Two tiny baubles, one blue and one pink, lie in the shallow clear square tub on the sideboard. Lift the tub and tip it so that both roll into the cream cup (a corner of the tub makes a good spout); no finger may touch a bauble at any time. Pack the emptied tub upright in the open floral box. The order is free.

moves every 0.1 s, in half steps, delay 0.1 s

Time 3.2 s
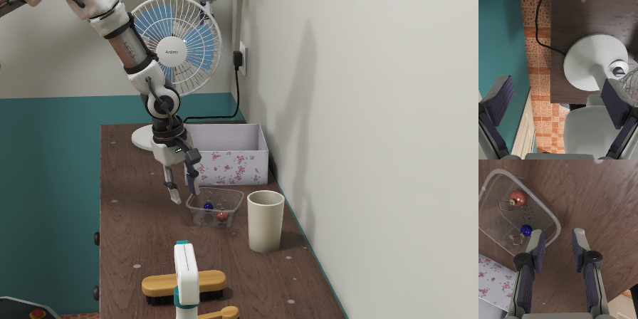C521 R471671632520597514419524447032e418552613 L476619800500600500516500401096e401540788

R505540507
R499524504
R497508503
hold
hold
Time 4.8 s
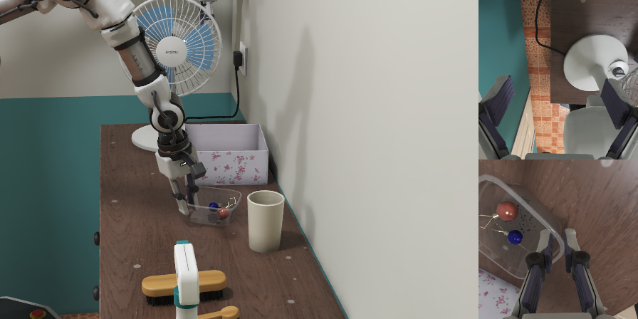C521 R473673632517598511418521446012e420552617 L476619800500600500516500401096e401540788

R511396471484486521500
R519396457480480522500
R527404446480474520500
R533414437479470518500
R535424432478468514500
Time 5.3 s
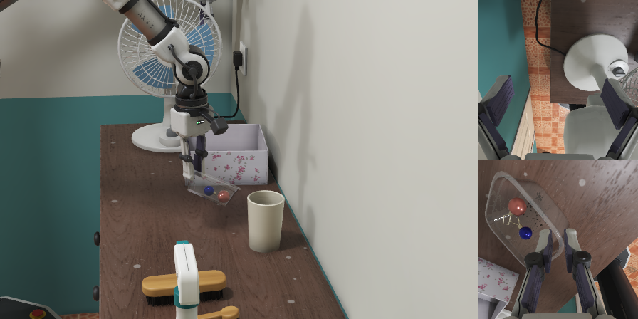C521 R477651623502600500425501434014e416544619 L476619800500600500516500401096e401540788

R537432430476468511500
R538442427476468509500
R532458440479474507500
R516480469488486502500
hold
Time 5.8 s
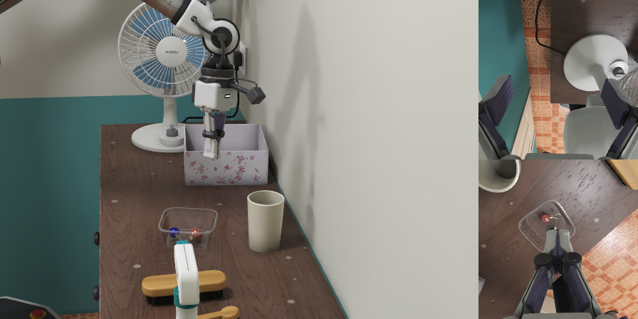C521 R487635605494598481446481418000e418547621 L476619800500600500515500401096e401540788

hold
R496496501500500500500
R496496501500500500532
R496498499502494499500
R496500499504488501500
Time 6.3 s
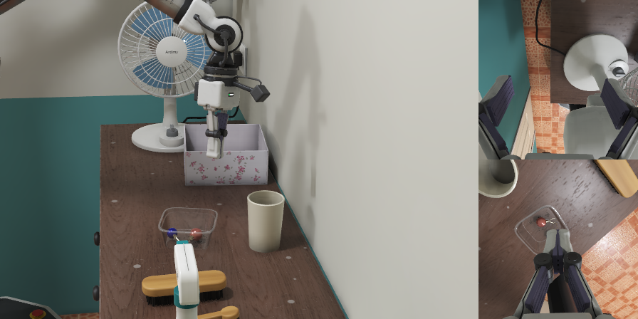C521 R487635605495598480447481418000e418547621 L476619800500600500516500401096e401540788

R494502496509478501500
R494506494511470502500
R493510492511464502500
R493516492511464502500
R494520494514464504500
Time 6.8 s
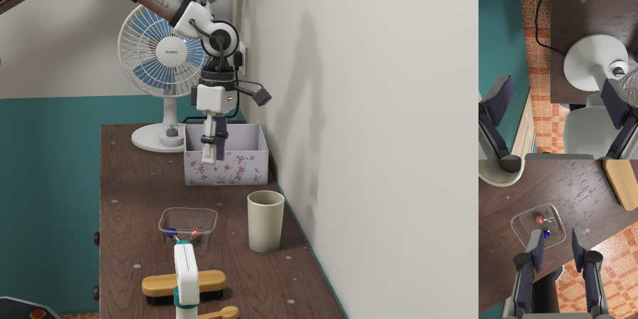C521 R486637604497599487465486407032e417547617 L476619800500600500516500401096e401540788

R494522494514464504500
R492524494513464502500
R492528494513464502500
R492530494513466502500
R494530496511466502500
